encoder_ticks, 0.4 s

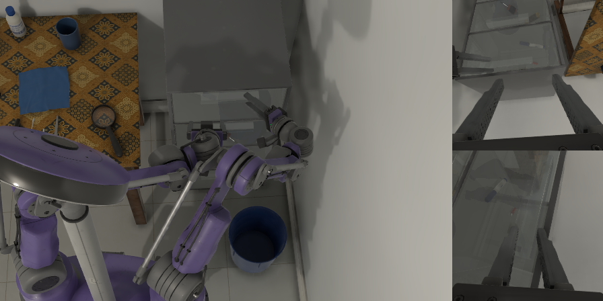R joints 34 42 139 78 78 -3, 543 -315 186, 66 68 -30, 22 21 95, 28. L joints -58 12 110 -49 70 75, 376 -201 322, 68 8 -73, -12 99 0, 75. Torso joints 264. Camera -385 -280 1875, 41 1 -91, 10 -99 4
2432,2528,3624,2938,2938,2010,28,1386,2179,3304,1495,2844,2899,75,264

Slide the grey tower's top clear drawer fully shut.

2433,2527,3624,2937,2937,2004,55,1385,2180,3305,1494,2845,2899,75,265
